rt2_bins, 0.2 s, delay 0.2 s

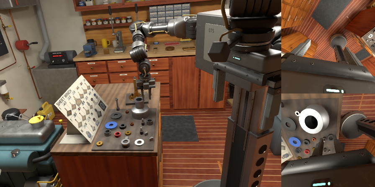R 334 -381 162, 1 -2 -100, -96 29 -1, 32. L 467 429 543, 0 0 -100, 0 -100 0, 110. Base. Camera 772 694 771, -31 -84 -44, -92 39 -9

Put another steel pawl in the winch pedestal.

0 141 165 119 148 117 93 181 128 128 128 128 128 128 0 128 128 128
